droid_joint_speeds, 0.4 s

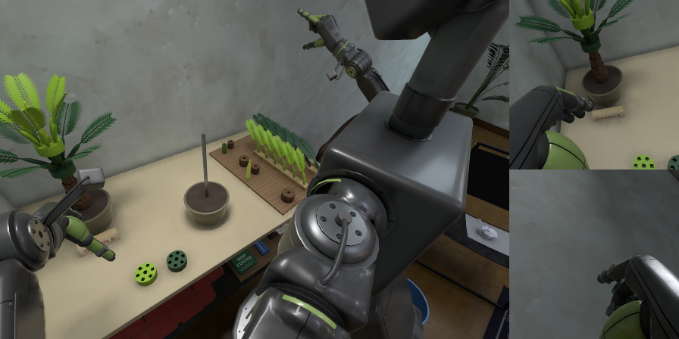R joints -16 55 47 129 36 -18 9, 445 -444 565, 96 -21 -16, 22 33 92, 72, tips 15 -12 123, 16 105 124, 6 44 74, -10 40 67, -21 39 60. L joints 96 100 -91 120 95 -53 26, 392 370 333, 1 -35 -94, -100 0 -1, 96, tips 15 12 123, 21 -106 124, 4 -106 125, -13 -107 122, -28 -104 102. Torso joints 448. Base. Camera 28 416 745, 40 -64 -66, -80 -60 9

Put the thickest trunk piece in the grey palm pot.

[-0.28, -0.07, 0.43, -0.04, 1.05, -0.91, 0.88, 0.26, 0.000, 0.000, 0.000, 0.000, 0.000, 0.000, 0.000, 0.000, 0.000, 0.000, 0.000, 0.000, 0.000, 0.000, 0.000, 0.00, 0.00, 0.00, 0.00, 0.00, 0.00, 0.00, 0.00, 0.000, 0.000, 0.000, 0.000, 0.000, 0.000, 0.000, 0.000, 0.000, 0.000, 0.000, 0.000, 0.000, 0.000, 0.000, -0.001, 0.000, 0.000, 0.000]
